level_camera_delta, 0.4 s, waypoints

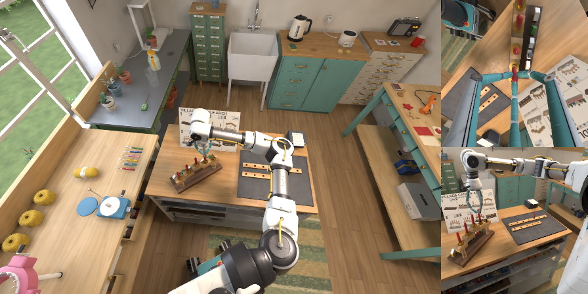R -86 913 564, 0 100 0, -16 0 99, 10, tips 0 -11 199, 10 6 200, -10 6 200. Base. Camera 1174, 1 83 56, 100 -1 0

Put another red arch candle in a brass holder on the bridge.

R502500500500500500490t500503499i492496497m507497498 B500500500
